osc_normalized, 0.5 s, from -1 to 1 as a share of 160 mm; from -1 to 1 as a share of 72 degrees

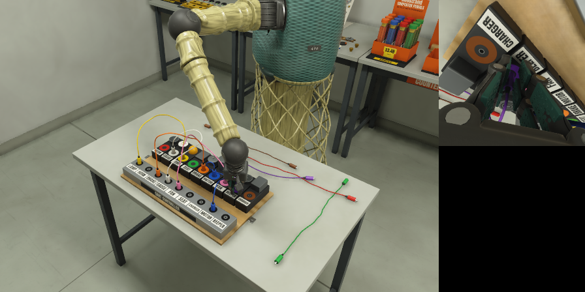R 740 -416 82, -30 8 -95, -27 -96 0, 14. Base. Camera 1741 -566 1034, -80 7 -60, 9 100 -1

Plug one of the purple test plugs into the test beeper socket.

[0.001, 0.000, -0.004, 0.003, -0.001, -0.001, 0.40, 0.000, 0.000, 0.000]
